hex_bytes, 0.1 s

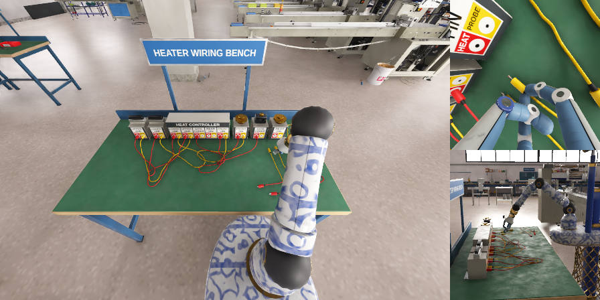R 321 689 606, -7 88 46, 16 47 -87, 15, tips 0 27 100, 8 4 144, -9 4 144. Base. Head 0 49. Camera 711, 0 75 66, 100 0 0

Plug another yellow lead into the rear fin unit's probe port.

82F79275D80182583FFFC80080E80C7EA7EF7F182A7E77E5800800800800800
